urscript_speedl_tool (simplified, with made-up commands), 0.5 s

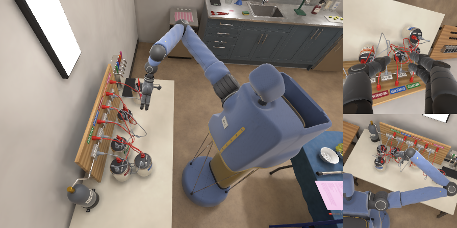R -123 937 718, -18 93 -33, 4 -33 -94, 47, tips 0 -36 177, 15 34 178, -15 34 178. Base. Camera 1460, 5 82 57, 100 -6 0

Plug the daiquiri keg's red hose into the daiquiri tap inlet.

halt
